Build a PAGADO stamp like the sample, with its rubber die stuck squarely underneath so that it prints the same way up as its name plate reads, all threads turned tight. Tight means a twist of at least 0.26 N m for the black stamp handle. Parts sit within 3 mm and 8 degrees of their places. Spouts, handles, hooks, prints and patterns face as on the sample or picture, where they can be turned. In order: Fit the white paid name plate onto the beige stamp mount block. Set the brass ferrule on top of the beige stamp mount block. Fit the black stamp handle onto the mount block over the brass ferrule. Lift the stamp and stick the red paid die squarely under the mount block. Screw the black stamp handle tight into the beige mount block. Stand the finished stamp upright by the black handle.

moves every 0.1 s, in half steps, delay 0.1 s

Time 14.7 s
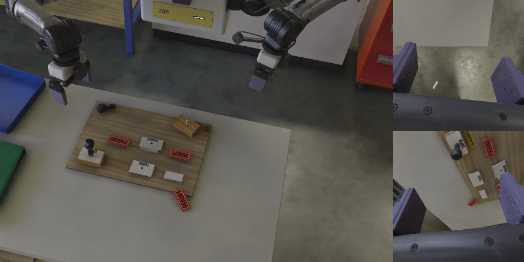C553 R430773489502600493549505587094e388751558 L560769502486599495544510589094e627717558

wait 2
L506500499
L515500500498502501500
L526498499496504500500e515508515
L535500500496506500500e520510522
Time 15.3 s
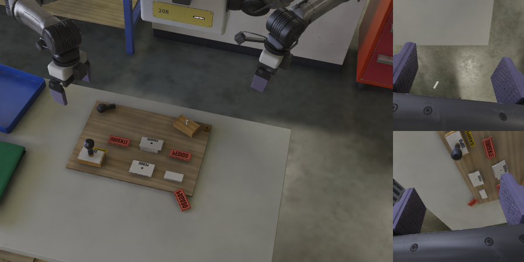C553 R430773489502600493549505587094e388751558 L562769502486599495545511589094e628718559

L543502498496508500500e527516525
L552504499494510501500e533524529
L559504500491512500500e539530533
L563508503491514500500e541536534
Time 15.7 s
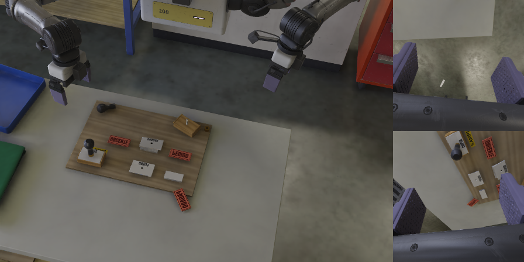C553 R430773489502600493549505587094e388751558 L572769501485599491550515585094e634721564

L565514504492516501500e541542534
L565522504492518501500e544550535
L564528507492522501500e542560532
L558534507492526501500e541566528
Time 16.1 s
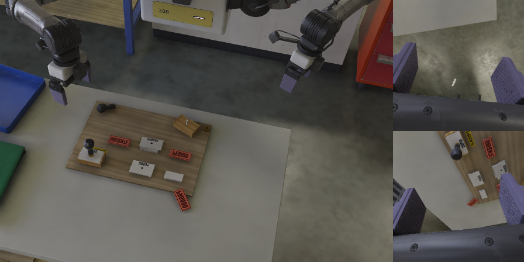C553 R430773489502600493549505587094e388751558 L585772502483598487560521578094e643730571

L551542506492530501500e538574522
L541548504491534500500e535580515
L529554502491538500500e529586507
L515556500489542500500e523590498
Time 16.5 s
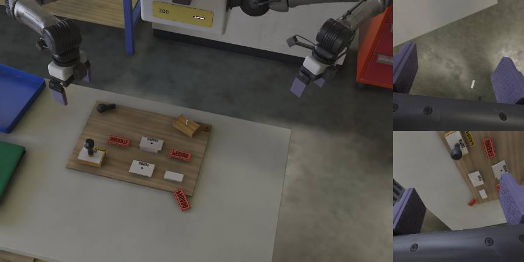C553 R430773489502600493549505587094e388751558 L595781503479597485575526561094e651746576

L502558495489546500500e517592488
L485558491489552500500e508592474
L471558489488556499500e498586461
L456552484486558498500e492584453
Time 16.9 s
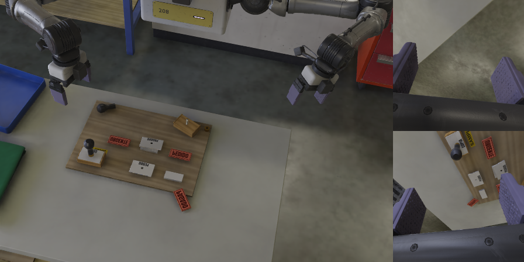C553 R430773489502600493549505587094e388751558 L594793502473595486591530529094e654764574

Re500500500 L446546482485560496500e482578445
L434538479482564493500e474566435
L425528479479566492500e467556431
L419520479480566489500e460544424
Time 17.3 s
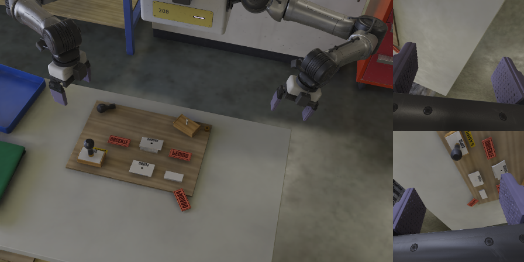C553 R430773489502600493549505587094e387751558 L582802498471595488595527483094e651780563

L415514481479566487500e454530422
L414506483478564486500e451522423
L417500484476562485500e448508427
L418494488477560482500e450496430
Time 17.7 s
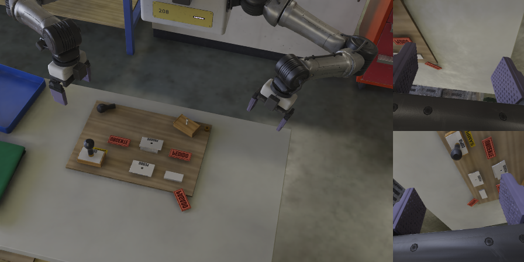C553 R430773489502600493549505587094e388751558 L565805494474596486578513439094e642787547

L423490490477558482500e447490434
L429486492478554479500e449486439
L434486494479550481500e450482446
L442484497480544480500e458476455
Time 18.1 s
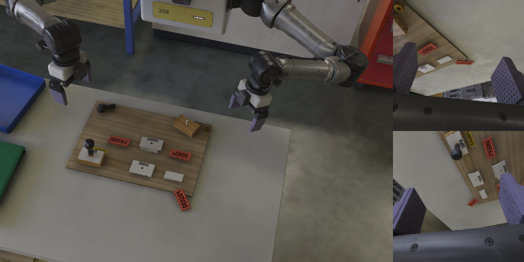C553 R430773489502600493549505587094e388751558 L549803492481596480547491412094e631786533

L449486498481540482500e459474461
L456484500484534483500e463476466
L464488498486528484500e466478472
L471488500487524486500e471480478
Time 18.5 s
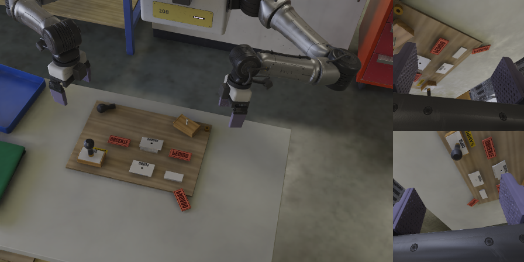C553 R430773489502600493549505587094e388751558 L539800492486595472519475405094e622781524

L478490499489518490500e480480485
L485496500495512493500
L492496501498506496500
hold
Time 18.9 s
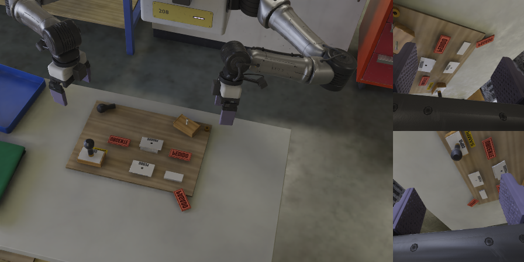C553 R430773489502600493549505587094e388752558 L535798492489594468506469405094e617777521

hold
L500502500500500500500
hold
L498500501498502501492
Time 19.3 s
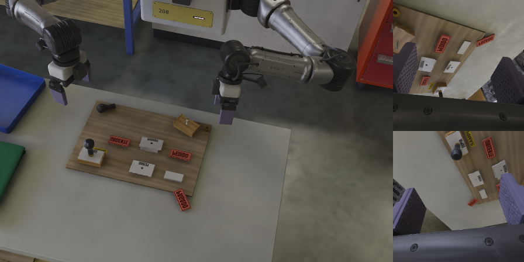C553 R430773489502600493549505587094e388751558 L535798492490594468506468405094e617777520

L485494500497512497500
L466488502493524490500
L435486502486546482500
L409490503481564476500
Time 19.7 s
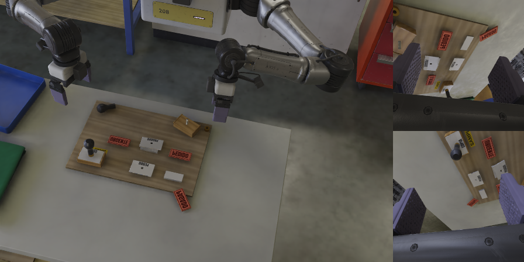C553 R430773489502600493549505587094e388751558 L530796492490593466493465407086e614776518

L396512502477576468500
L392536504476580465500
L395554505477580462500e407498467
L399562503476578460500
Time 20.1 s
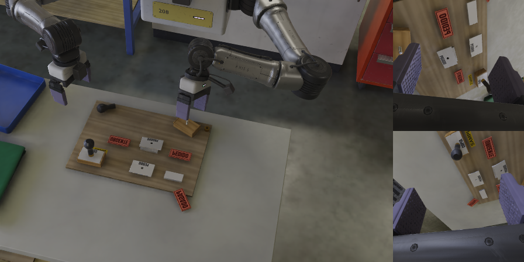C553 R430773489502600493549505587094e388751558 L509800493489589456439460432086e596775510

L407572502475578459500
L416584502477576458500
L426592502476572456500
L437590502477566458500
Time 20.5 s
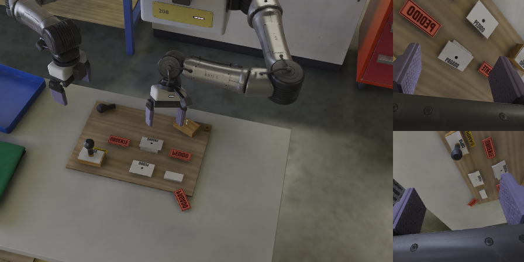C553 R430773489502600493549505587094e388751558 L490816493490584447404477482086e578776505

L455570502483550466500
L472546501490532478500
L487522499495516489500
L497508499
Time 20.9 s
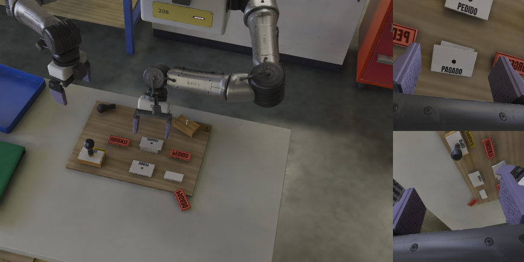C553 R430773489502600493549505587094e388751558 L481828494490581442401498515086e566779504

hold
hold
L501512497501500502500
L502524495
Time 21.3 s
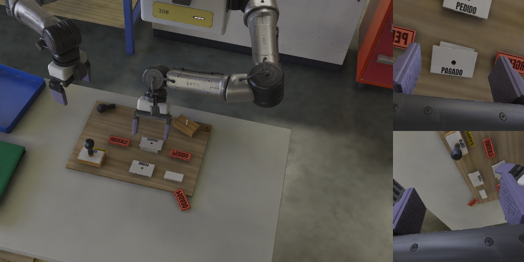C553 R430773489502600493549505587094e388752558 L481829494489580441401499516086e565779504

L503536492
L500538491501502502500
L499532492
L499520494
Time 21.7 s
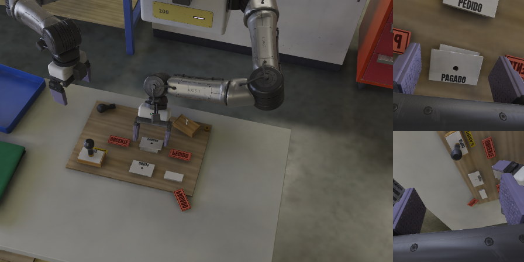C553 R430773489502600493549505587094e388752558 L482836492488581442401498517086e566783504

L499510498
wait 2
L500500500500500500460
L500500500500500500460
L500500500500500500460
hold
